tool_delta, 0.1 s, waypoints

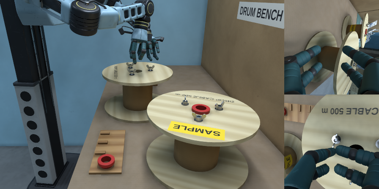R -27 253 953, -15 95 -27, -17 24 96, 0, tips 3 1 131, 19 13 110, -19 12 109, -19 -12 109. L 68 294 1234, 24 54 -81, 5 -84 -55, 38, tips 19 27 131, 19 -27 131, -19 -27 131, -19 27 131. Base. Camera 1299, 0 40 92, 100 0 0

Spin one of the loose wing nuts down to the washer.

R501506503500500500500t498499501i500500496m500501497r500499497 L500501501500500500501t500501500i500499500m500499499r500501500 B500500500
